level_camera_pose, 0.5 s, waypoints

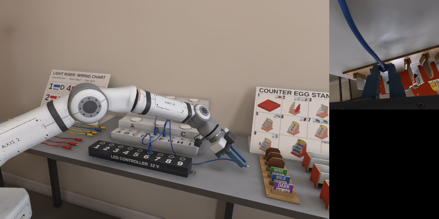R 285 380 659, 72 66 -23, 44 -16 89, 12. Base. Camera 427, 1 29 96, 100 -3 0
R571595415572566477544484589012 B500500500

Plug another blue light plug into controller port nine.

R554589415546588490577466554000
